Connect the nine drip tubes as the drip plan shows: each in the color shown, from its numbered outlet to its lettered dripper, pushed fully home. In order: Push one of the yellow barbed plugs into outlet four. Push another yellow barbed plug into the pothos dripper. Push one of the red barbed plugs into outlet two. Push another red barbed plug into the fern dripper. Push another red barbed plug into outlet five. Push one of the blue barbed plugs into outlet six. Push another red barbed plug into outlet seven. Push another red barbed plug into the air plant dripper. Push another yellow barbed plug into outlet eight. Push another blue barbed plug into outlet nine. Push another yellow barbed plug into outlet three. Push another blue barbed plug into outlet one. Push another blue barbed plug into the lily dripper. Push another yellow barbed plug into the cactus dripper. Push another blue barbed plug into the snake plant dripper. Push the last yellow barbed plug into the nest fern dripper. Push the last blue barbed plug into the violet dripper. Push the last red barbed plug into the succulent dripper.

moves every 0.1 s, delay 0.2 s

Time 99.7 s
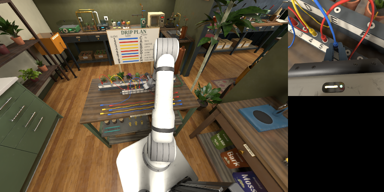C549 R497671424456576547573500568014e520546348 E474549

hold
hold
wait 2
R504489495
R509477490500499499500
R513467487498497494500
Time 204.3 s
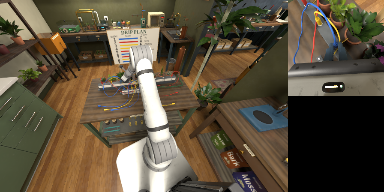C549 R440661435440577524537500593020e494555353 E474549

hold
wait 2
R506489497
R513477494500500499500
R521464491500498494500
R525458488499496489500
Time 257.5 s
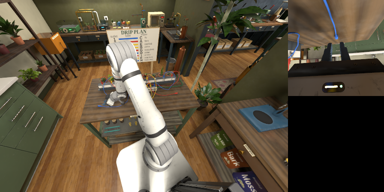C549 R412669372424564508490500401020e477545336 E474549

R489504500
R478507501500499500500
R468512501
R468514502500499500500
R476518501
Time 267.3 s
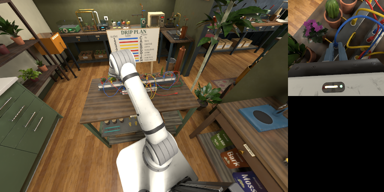C549 R462660439542576549576500435011e474557346 E474549

R500506500
R500511500
R500515500
R500518500
R500518500
R501515500
R501507501
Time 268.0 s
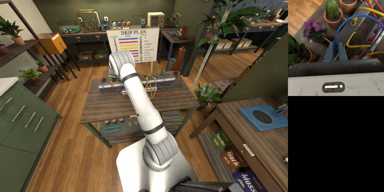C548 R462661439543575550576500434012e473559348 E474549

R501501501
R501499500
hold
hold
R501499500500500500510
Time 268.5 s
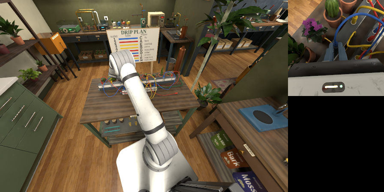C549 R462661438542576549576500435011e474558346 E474549

R501499500500500500509
hold
hold
hold
hold
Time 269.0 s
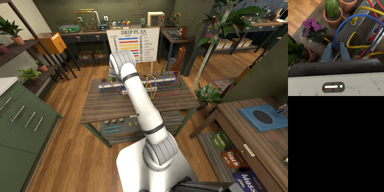C549 R462661438542577549576500435020e474558346 E474549

R495489495
R491478490499499499500
R491468486496495497500
R495466485491491495500
R502464488488488494500
R510465491487487493500
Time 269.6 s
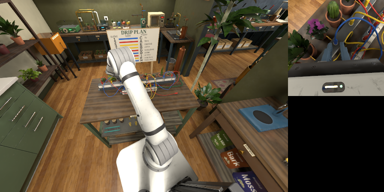C549 R459650434542578547580493440020e475551341 E474549

R518467493487486493500
R524471494487486493500
R529476494488487493500
R533481493488487492500
R535486493487487492500
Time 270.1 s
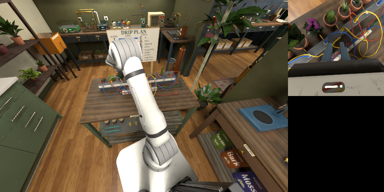C549 R468635430541582539589473464020e483541335 E474549

R536489493487486493500
R537492492487486493500
R537493492487487493500
R538496492487487492500
R538497493488487492500
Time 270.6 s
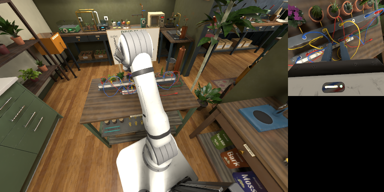C549 R487629426543585530590456494020e492536332 E474549

R538498492488486492500
R537498492488486493500
R538500492487487493500
R538500493487487492500
R538500493487486492500
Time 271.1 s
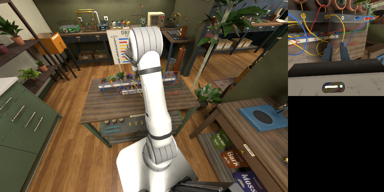C549 R506628422548585522581448526020e500533330 E474549

R538499492488486492500
R538500492488487493500
R538501492487487493500
R537503493487487492500
R537505493487487492500
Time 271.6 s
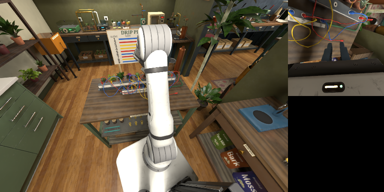C549 R525628418554583515565448556020e506532330 E474549

R536508493488486492500
R536511493488486493500
R535514493488487493500
R533517493487487493500
R531521494487486492500
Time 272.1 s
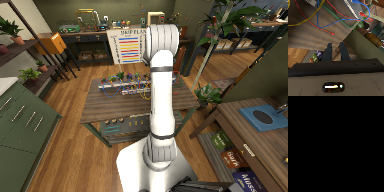C549 R544633414561579511542456579020e512533332 E474549

R529524495487486492500
R526527495488487492500
R523529496488487493500
R520531496488487493500
R517533497488486493500
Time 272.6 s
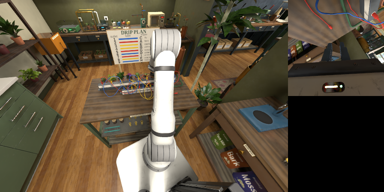C549 R558646411568573509516472595020e516538339 E474549

R514535497488486492500
R512535498487486492500
R512534498488487493500
R511530498489489494500
R506519498494493496500
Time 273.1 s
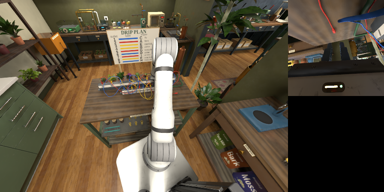C549 R565663410574566511491494599020e519548350 E474549

hold
R500500500500499500500
hold
hold
R510503501
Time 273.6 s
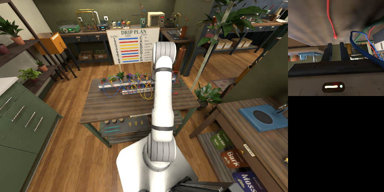C549 R567668410576564512484500599020e519551353 E474549

R521507502
R530512504
R531515504500499500500
R523518503
R513520502
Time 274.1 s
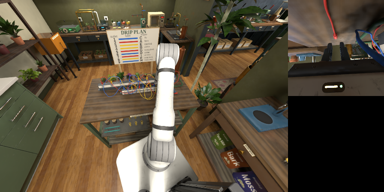C549 R577672411576564512484500599020e526555355 E474549

R505518501
R501512500
R500506500
hold
R500501500
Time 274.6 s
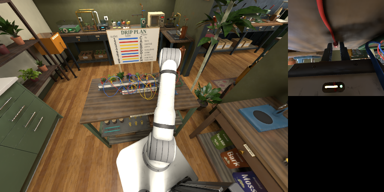C549 R580680411576564513483500599020e528561359 E474549

hold
hold
R500501500500500500480
hold
hold
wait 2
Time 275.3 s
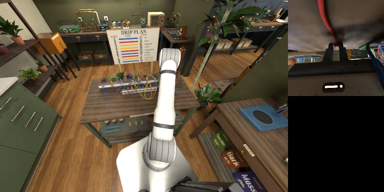C549 R581680411576564512484500599012e528561359 E474549

hold
R500494500500500502500
R500483500501501504500
R498470501502503508500
R496463502503505512500
R493461505504507516500
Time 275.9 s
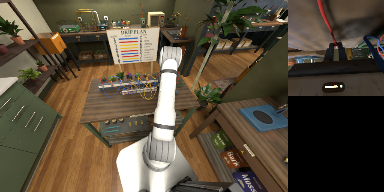C549 R580674411573568512485498599011e529555354 E474549

R491462506504507518500
R488462507504507518500
R488462508504507518500
R486463509504507518500
R485463510504507518500
